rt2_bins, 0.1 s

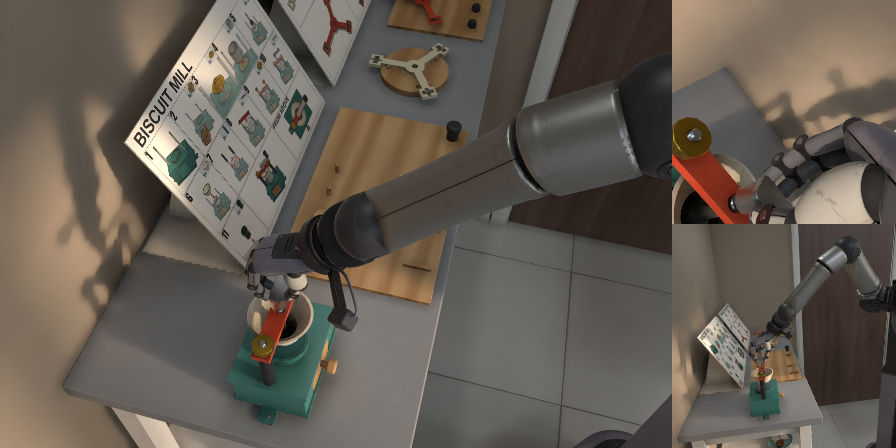R 500 -444 190, 0 -10 -100, 68 -73 7, 14, tips 12 26 104, 20 52 105, 4 52 105, -9 37 46. Base. Camera 668 -31 893, -32 -52 -79, -85 53 -1

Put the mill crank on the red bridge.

0 128 128 127 128 128 128 254 128 128 128 128 128 128 128 128 128 128 128 128 128 128 128
